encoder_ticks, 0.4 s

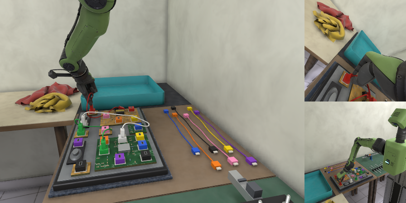R joints -49 78 118 -42 73, 328 -433 88, 0 -23 -97, 100 -8 1, 1, tips 15 35 125, 16 58 126, 6 43 74, -10 40 66. Torso joints 771. Base. Camera -525 -492 359, 92 -23 -32, -25 -97 -1
1488,2931,3396,1567,2880,1,15,35,125,16,58,126,6,43,74,-10,40,66,771,0,0,2048

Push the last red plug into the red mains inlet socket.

1492,2917,3380,1588,2870,0,15,37,124,16,56,125,6,43,75,-10,40,67,771,0,0,2048
